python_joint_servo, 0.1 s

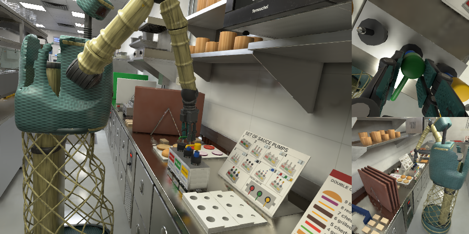R joints 145 27 5 126 -62 -23 23, 605 -293 226, 12 6 -99, 39 -92 -1, 32. Torso joints 833. Base. Camera 241 -1396 544, 24 95 -19, 97 -23 11
arm.servo_j([2.533, 0.470, 0.086, 2.207, -1.080, -0.394, 0.402])
arm.gripper.move(0.032)
torso.move(0.833)
base.move(0.000, 0.000, 0.000)

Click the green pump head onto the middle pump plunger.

arm.servo_j([2.517, 0.454, 0.077, 2.206, -1.091, -0.367, 0.415])
arm.gripper.move(0.022)
